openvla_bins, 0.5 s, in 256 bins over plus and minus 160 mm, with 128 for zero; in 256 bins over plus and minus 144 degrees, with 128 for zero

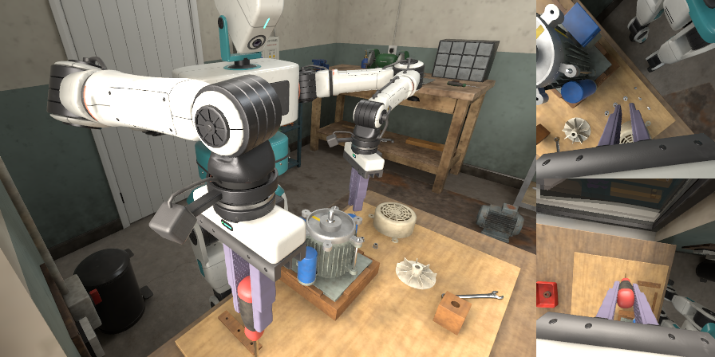R -20 170 387, 2 87 49, -70 -33 63, 28. L 245 71 838, 1 87 49, -19 -48 85, 18. Base. Camera 597, -2 -87 -49

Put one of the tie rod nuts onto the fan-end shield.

128 128 128 128 128 128 1 129 171 153 128 128 128 37 128 128 128
